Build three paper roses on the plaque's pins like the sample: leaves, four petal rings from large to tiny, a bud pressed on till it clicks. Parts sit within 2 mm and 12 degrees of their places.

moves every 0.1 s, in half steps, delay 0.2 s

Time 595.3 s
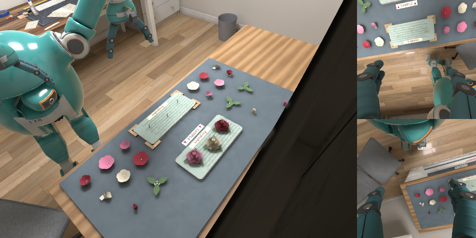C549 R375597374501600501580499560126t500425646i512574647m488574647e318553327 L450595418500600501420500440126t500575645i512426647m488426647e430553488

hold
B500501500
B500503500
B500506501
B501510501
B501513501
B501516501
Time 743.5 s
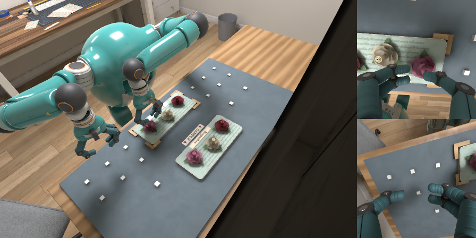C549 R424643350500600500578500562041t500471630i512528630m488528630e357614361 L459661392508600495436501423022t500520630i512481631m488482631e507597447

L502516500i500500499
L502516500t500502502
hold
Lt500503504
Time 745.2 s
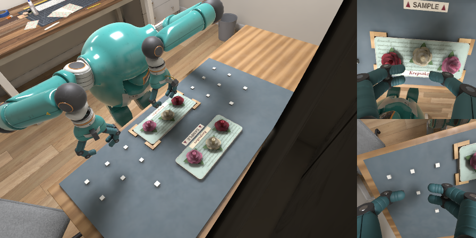C549 R424643350500600500578500562041t500471630i512528630m488528630e357614361 L475652410506600496436500423041t500531630i512472630m488472631e522591464

L575486583503500505500e555510599
L575486583505500503500e546512602
L575486583
L575486583504500503500
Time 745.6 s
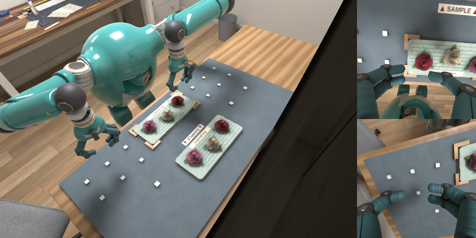C549 R424643350500600500578500562041t500471630i512528630m488528630e357614361 L491649429502600497436499423041t500530630i512472630m488472631e536593485

L569486578
L563490570
L545492550502500500500
L528494530
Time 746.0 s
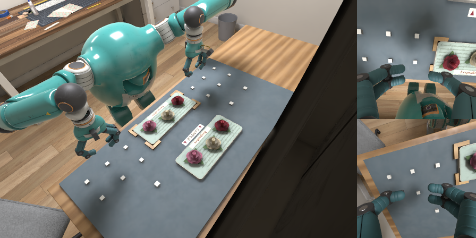C549 R424643350500600500578500562041t500471630i512528630m488528630e357614361 L507646446500600499436499423041t500530630i512472630m488472631e544597508

L512498513
L504500503
hold
hold
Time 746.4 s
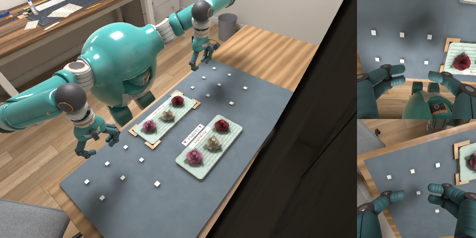C549 R424643350500600500578500562041t500471630i512528630m488528630e357614361 L512645452500600499436500423041t500530630i512472630m488472631e545600518

hold
hold
hold
hold
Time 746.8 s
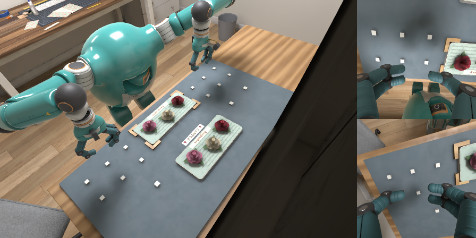C549 R424643350500600500578500562041t500471630i512528630m488528630e357614361 L512645452500600500436500423041t500530630i512472630m488472631e545600518

hold
hold
hold
hold
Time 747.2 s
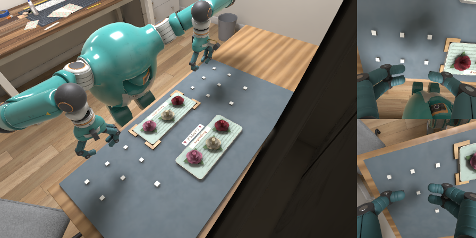C549 R424643350500600500578500562041t500471630i512528630m488528630e357614361 L512645452500600500436500423041t500530630i512472630m488472631e545600518

done
